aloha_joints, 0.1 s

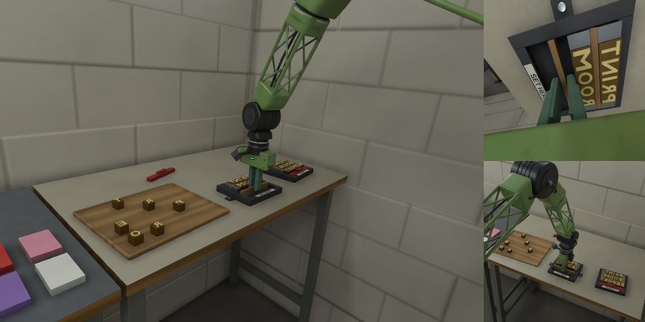R joints 12 60 92 -1 28 -101, 918 -178 14, 0 0 -100, 100 0 0, 13. Torso joints 816. Base. Camera 370 531 395, 62 -72 -30, -74 -67 8
[0.203, 1.047, 1.608, -0.012, 0.489, -1.759, 0.12, 0.816, 0.000, 0.000, 0.000]

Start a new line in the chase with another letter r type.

[0.204, 1.038, 1.610, -0.011, 0.496, -1.761, 0.21, 0.816, 0.000, 0.000, 0.000]
